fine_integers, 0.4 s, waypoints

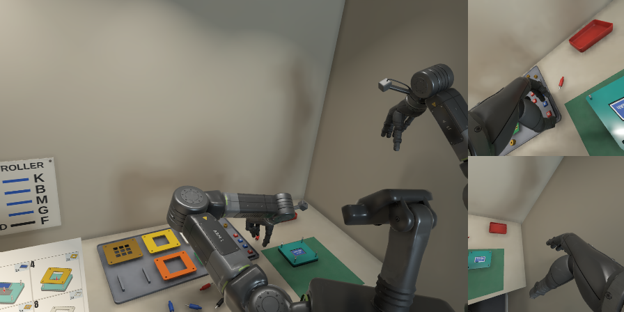R 545 -85 1293, 0 0 -100, 100 -1 0, 96, tips 15 -12 123, 21 106 124, 4 106 125, -13 107 122, -28 104 102. L 542 249 872, 1 0 -100, -81 -58 -1, 43, tips 15 -18 125, 24 -77 125, 6 -74 125, -10 -40 66, -22 -39 60. Base. Camera -459 280 1599, 92 8 -39, 14 -99 10
54473,-8475,129327,22260,22132,28,9600,1495,-1204,12306,2111,10564,12424,395,10632,12533,-1254,10668,12163,-2815,10436,10223,54176,24927,87220,-27902,14386,-116,4280,1511,-1785,12455,2391,-7686,12548,597,-7446,12533,-1020,-3975,6618,-2171,-3883,5956,0,0,0

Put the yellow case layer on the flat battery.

54479,-8484,129332,22269,22135,17,9600,1492,-1201,12307,2112,10562,12425,393,10631,12533,-1256,10666,12164,-2816,10434,10224,51979,35584,87115,-27892,14167,-106,3427,1515,-2340,12407,2341,-6983,12499,598,-7119,12533,-1021,-4030,6518,-2110,-3955,5880,10,-8,-1
